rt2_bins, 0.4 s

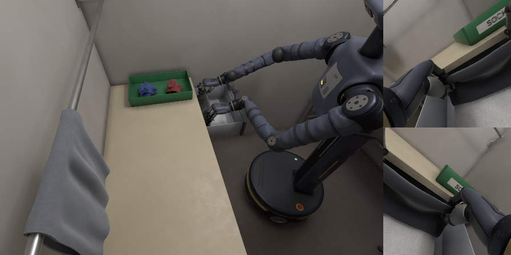R 706 -178 769, 48 23 -85, 76 38 53, 4, tips 15 35 125, 21 53 126, 5 53 126, -12 44 120, -28 88 110. L 617 -1 768, 52 14 -84, -76 -37 -53, 2, tips 21 -35 125, 22 -54 126, 7 -51 126, -12 -48 120, -27 -49 109. Base. Camera 507 829 1636, 17 -63 -76, -97 -26 0

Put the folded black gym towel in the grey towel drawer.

0 109 119 111 115 151 128 255 128 128 128 128 128 128 128 128 128 128 128 128 128 128 128 109 119 111 116 151 127 255 128 128 128 128 128 128 128 128 128 128 128 128 128 128 128 128 128 128
